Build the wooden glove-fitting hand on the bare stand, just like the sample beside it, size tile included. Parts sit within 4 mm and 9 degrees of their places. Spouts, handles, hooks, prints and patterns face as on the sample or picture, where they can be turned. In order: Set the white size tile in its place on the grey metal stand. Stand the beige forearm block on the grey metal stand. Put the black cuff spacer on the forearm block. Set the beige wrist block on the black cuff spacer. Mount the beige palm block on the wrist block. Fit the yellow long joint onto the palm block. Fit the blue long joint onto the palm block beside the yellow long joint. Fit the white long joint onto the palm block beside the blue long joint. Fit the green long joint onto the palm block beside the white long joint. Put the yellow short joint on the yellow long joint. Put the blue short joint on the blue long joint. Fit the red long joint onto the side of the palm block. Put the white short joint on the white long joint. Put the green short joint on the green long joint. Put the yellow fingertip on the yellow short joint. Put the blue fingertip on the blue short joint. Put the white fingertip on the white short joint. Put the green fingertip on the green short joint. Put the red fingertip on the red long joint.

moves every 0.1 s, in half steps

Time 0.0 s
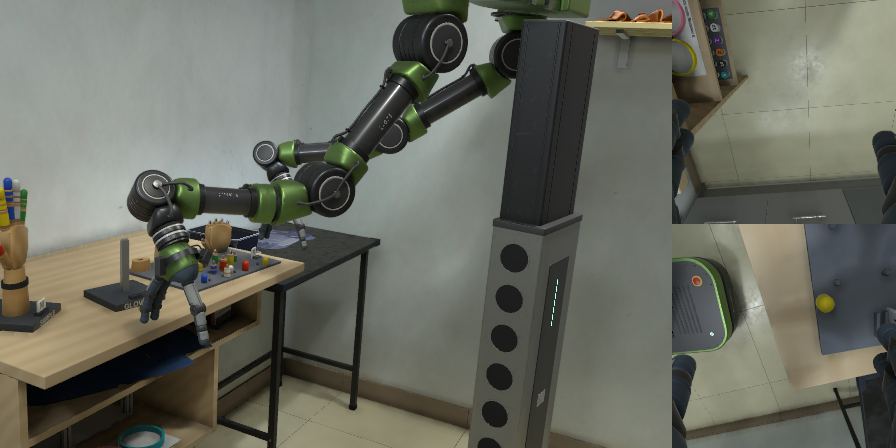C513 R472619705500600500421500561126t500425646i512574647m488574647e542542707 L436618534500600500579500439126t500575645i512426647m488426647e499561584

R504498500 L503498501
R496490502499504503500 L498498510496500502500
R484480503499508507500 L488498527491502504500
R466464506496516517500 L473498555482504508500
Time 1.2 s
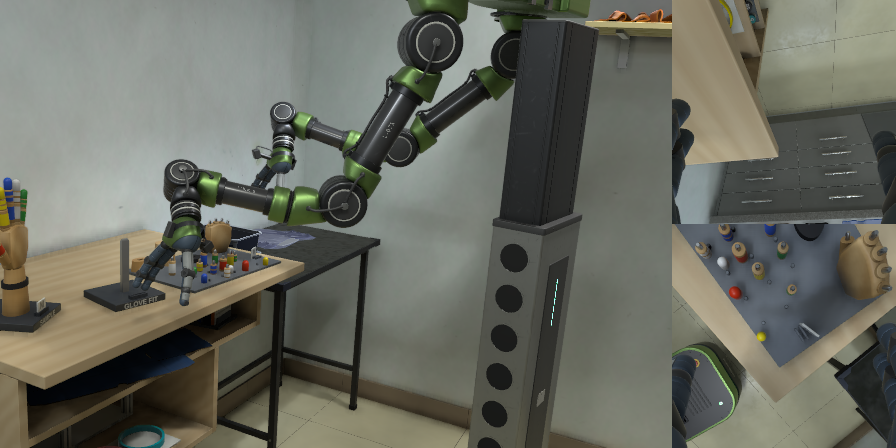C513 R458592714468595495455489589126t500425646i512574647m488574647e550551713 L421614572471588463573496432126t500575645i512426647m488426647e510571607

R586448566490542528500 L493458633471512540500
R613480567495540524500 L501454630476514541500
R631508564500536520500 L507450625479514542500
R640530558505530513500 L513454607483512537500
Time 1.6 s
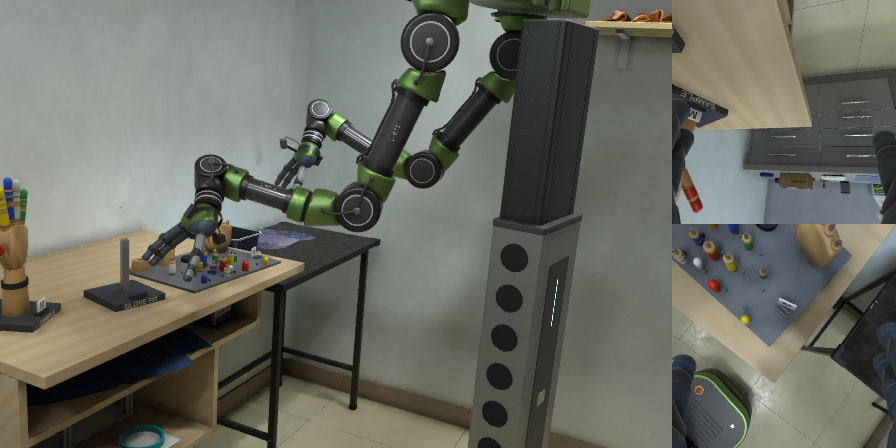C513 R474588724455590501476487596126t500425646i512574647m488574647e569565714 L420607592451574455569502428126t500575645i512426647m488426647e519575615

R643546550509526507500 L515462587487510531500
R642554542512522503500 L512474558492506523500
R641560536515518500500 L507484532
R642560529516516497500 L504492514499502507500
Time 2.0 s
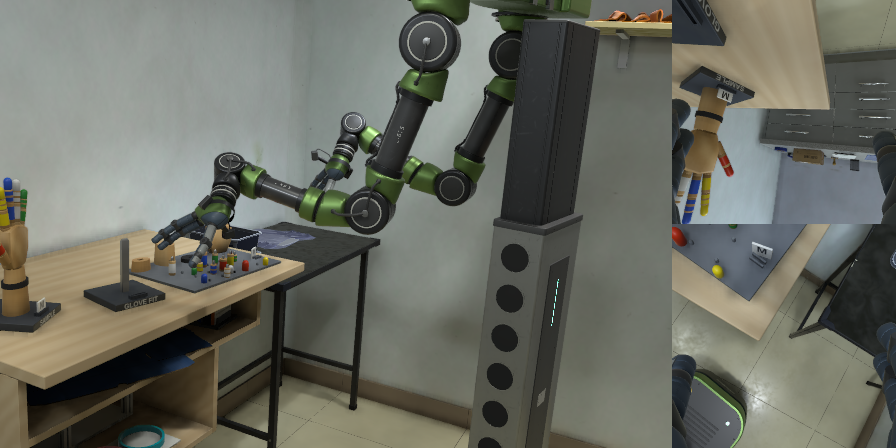C513 R495596731454588512487481597126t500425646i512574647m488574647e590575710 L421603601441566453566507425126t500575645i512426647m488426647e525576617

R644562526518514492500
R644560522518512490500
R646558517519510490500
R647554514519508488500
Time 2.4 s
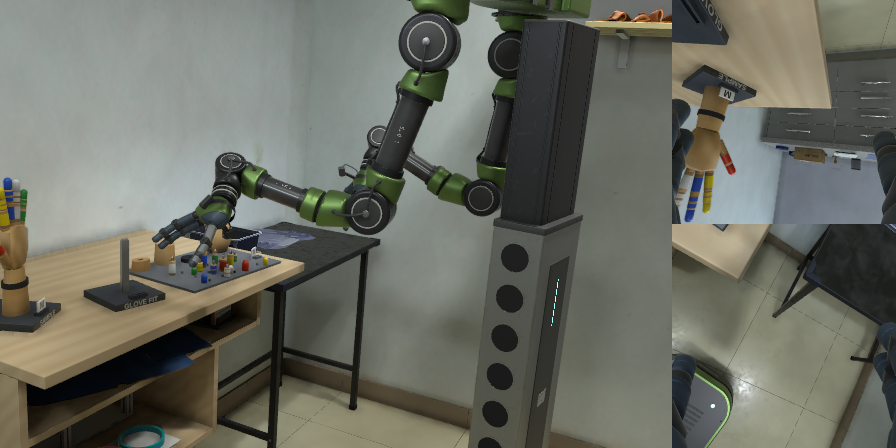C513 R517606734459588523493472596126t500425646i512574647m488574647e609579702 L421603601440565454566507425126t500575645i512426647m488426647e526577617

R649552509520508485500
R649548504521506483500
R650546500520504481500
R652542494519500479500
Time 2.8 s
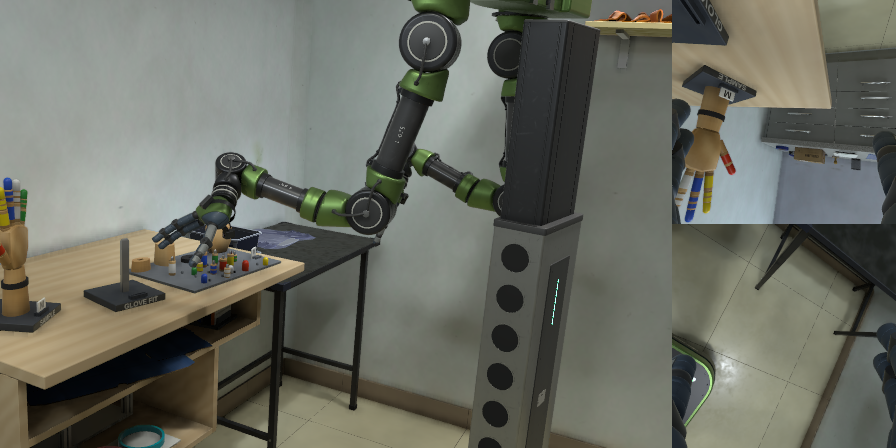C513 R540613735467588533492463592126t500425646i512574647m488574647e627579692 L421603601440565454566507425126t500575645i512426647m488426647e526577617

R653536492519500477500
R654532489518498475500
R654526485517496473500
R655522480517494473500
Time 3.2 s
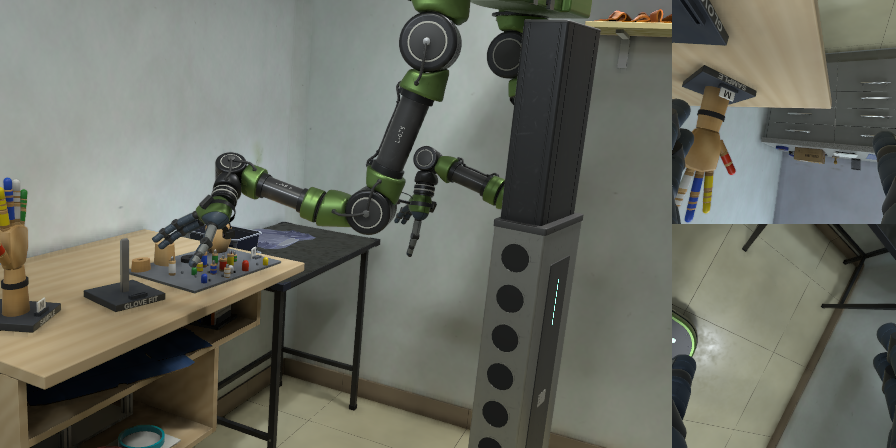C513 R563618734478588541486456588126t500425646i512574647m488574647e643575681 L421603601440565454566507425126t500575645i512426647m488426647e526577617

R655516476516492471500
R652510475515490470500
R649504472513488469500
R632500473511488469500
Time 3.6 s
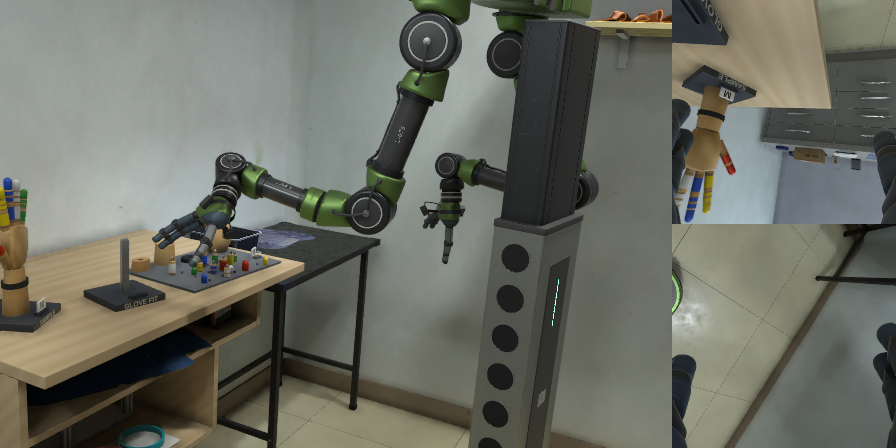C513 R587620730489588547474452584126t500425646i512574647m488574647e657566669 L421603601440565454566507425126t500575645i512426647m488426647e526576617

R609496476509490475500
R577496481506494482500
hold
hold
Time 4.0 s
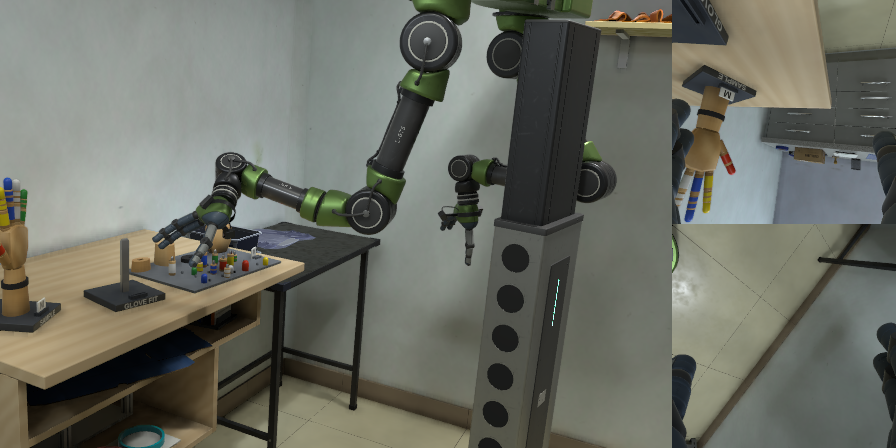C513 R598620727495587549467452581126t500425646i512574647m488574647e664559663 L421603601440565454566507425126t500575645i512426647m488426647e526576617

R508500499501500497500
hold
hold
hold
hold
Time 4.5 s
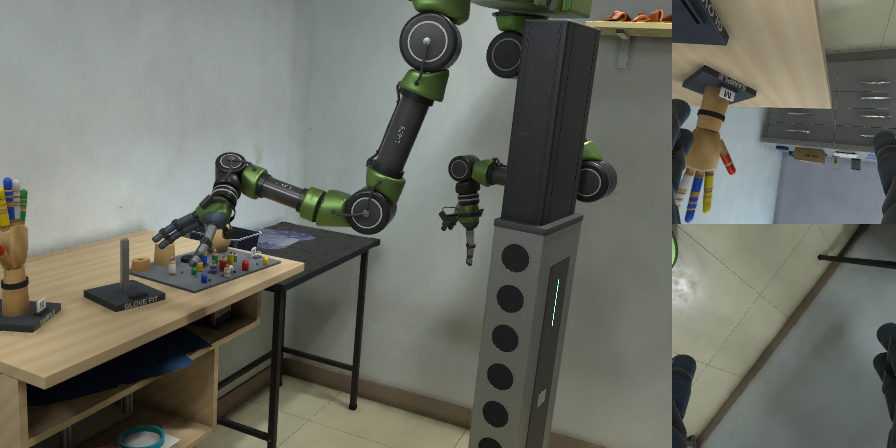C513 R599620727496587549466452581126t500425646i512574647m488574647e665559663 L421603601440565454566507425126t500575645i512426647m488426647e526576617

hold
L504496498
hold
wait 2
L503500501t500499500i500501500m500501500
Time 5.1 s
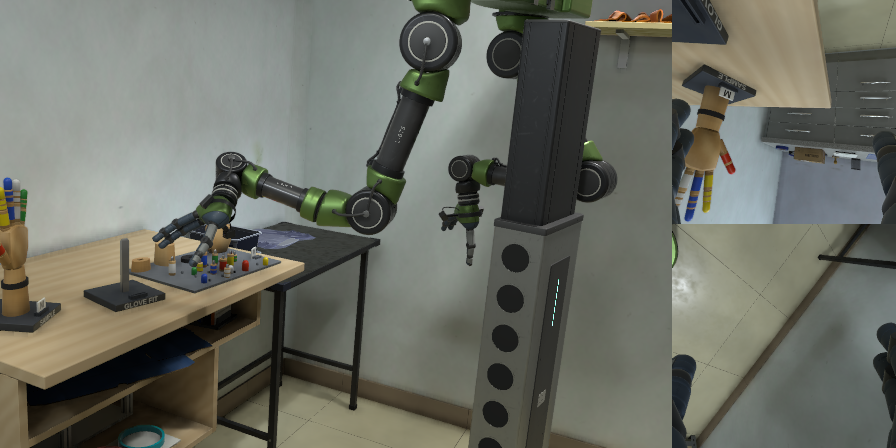C513 R599620727496587549466452581126t500425646i512574647m488574647e665559663 L422602601440565454566507425126t500575645i512426647m488426647e526577617

L500502511505500502500t500491500i500509500m500509500
L499506524512500508500t500488500i500512500m500512500
L499512544523498514500t500489500i500511500m500511500
L498516562532496519500t500489500i500511500m500511500
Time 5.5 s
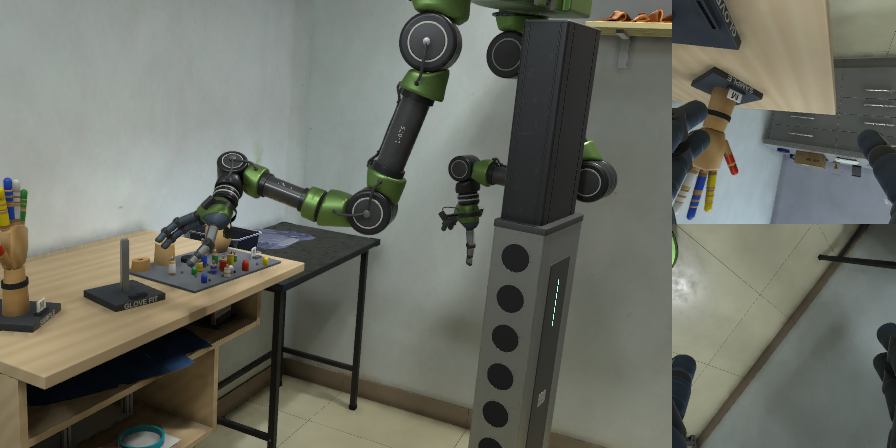C513 R599620727496587549466452581126t500425646i512574647m488574647e665559663 L421604605438566458565515426106t500562646i512439647m488439647e526577617

L500520576539494520500t500489500i500511500m500511500
L503520584543492521500t500489500i500511500m500511500
L507518588545492520500t500489500i500511500m500511500
L510516589547490519500t500489500i500511500m500511500
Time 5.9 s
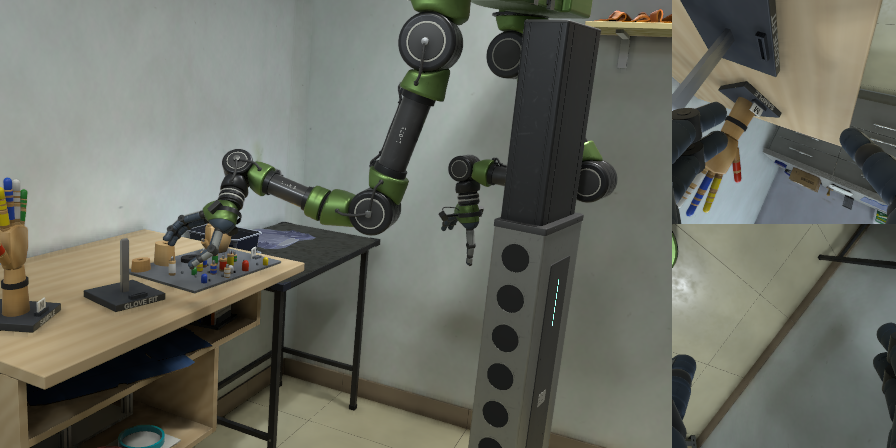C513 R599620727496587549466452581126t500425646i512574647m488574647e665559663 L421607618432567470566537434079t500549646i512453647m488453647e528577618

L514516590548488517500t500489500i500511500m500511500
L517514591549486514500t500489500i500511500m500511500
L523514590550486509500t500489500i500512500m500512500
L526512593549484508500t500488500i500512500m500512500
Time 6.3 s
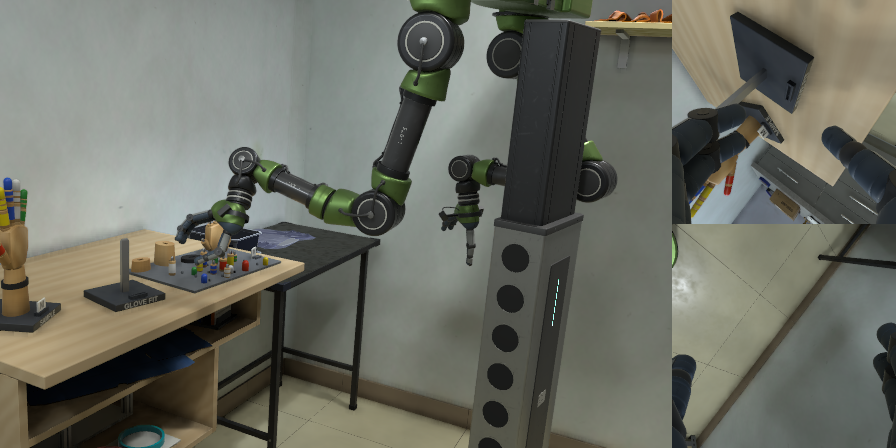C513 R599620727496587549466452581126t500425646i512574647m488574647e665559663 L424609632429568482566557451052t500535646i512466647m488466647e530577619

L530510592549484503500t500495500i500504500m500504500
L534508592548482501500t500490497i500507498m500507498
L541506591549482497500t500496500i500504500m500504500
L545506592548482495500t500492498i500507499m500507499
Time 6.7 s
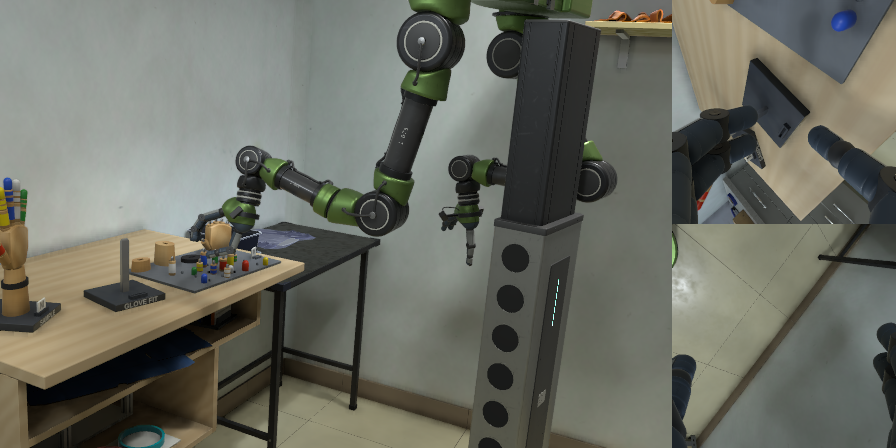C513 R599620727496587549466452581126t500425646i512574647m488574647e665559663 L429611647429570492569567474036t500526645i512473646m488473646e532578619

L550504592546482491500t500482494i500514496m500514496
L555504590547480489500t500497500i500502500m500502500
L559500588546480485500t500506502i500497501m500497501
L564500586544480481500
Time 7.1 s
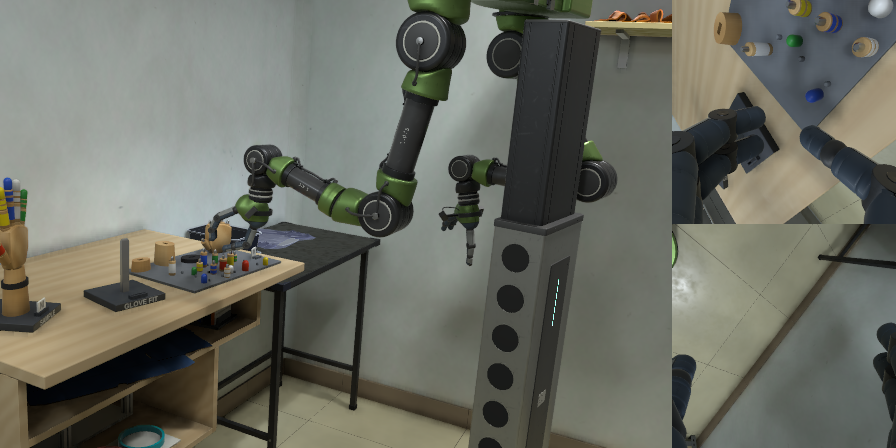C513 R599620727496587549466452581126t500425646i512574647m488574647e665559663 L437612661434575503575566498028t500522644i512477646m488477646e534578619

L569498586543482478500i500497501m500497501
L574496584542482476500
L578494582540482472500
L578490578536484472500
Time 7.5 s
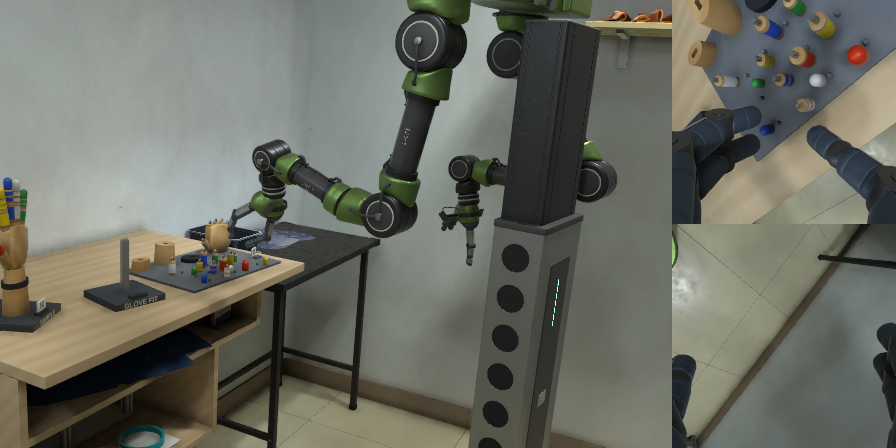C513 R599620727496587549466452581126t500425646i512574647m488574647e665559663 L448611674443581513582554519033t500525645i512476646m488476646e536578619

L570490564530486474500
L557492548523490477500
L536494528
hold
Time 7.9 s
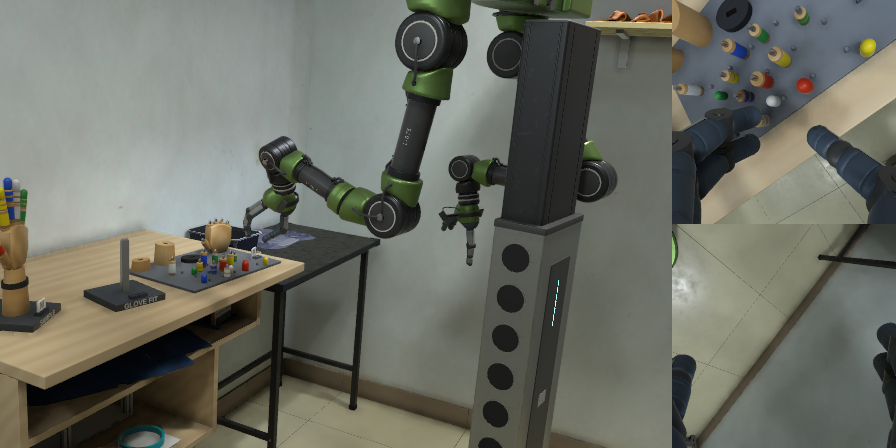C513 R599620727496587549466452581126t500425646i512574647m488574647e665559663 L456610681451585520586543529033t500525645i512475646m488475646e538579619

R502498499 L509498505
hold
hold
R502500499
R502498499
